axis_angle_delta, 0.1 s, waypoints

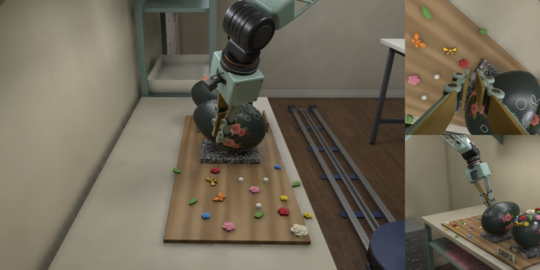R 950 337 1017, 16 -37 -92, 41 -82 40, 13. Base. Camera 965 1257 1446, 4 -90 -43, -100 -4 -1

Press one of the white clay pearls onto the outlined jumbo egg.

position: 8.2 2.3 -7.5; rotation: 0.92 0.39 0.02 20.6; gripper: 0.9
base: 0.0 0.0 0.0
